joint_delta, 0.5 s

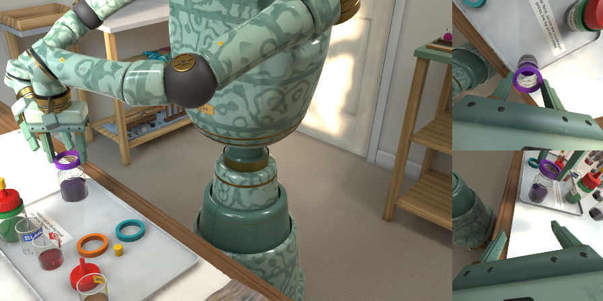R joints 23 62 -42 96 131 -62 81, 414 -261 58, 14 77 -63, 88 19 43, 93. L joints 72 -9 -79 64 102 -110 -30, 451 -108 106, -5 -5 -100, 70 -71 0, 56. Torso joints 357. Base. Camera 807 701 588, -62 -60 -50, -69 72 0

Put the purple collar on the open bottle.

L504490479503479493522495 B500500500
